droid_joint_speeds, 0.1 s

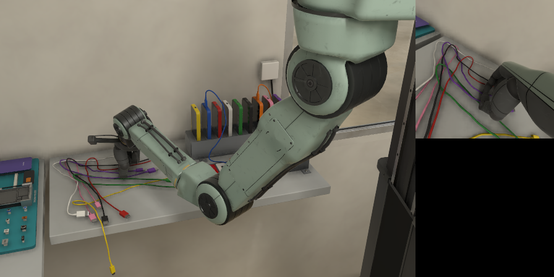R joints 48 29 77 -17 -73 37, 512 -539 852, 9 1 -100, 12 -99 0, 0, tips 22 48 128, 25 63 130, 8 52 80, -13 50 72. Torso joints 645. Camera 285 672 1612, -2 -88 -47, -100 2 -1

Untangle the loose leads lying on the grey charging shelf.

[0.00, 0.01, 0.04, 0.00, -0.05, -0.01, 0.94, -0.001, -0.020, -0.003, -0.001, 0.016, -0.002, -0.012, 0.001, 0.045, 0.000, -0.015, 0.031, 0.000]
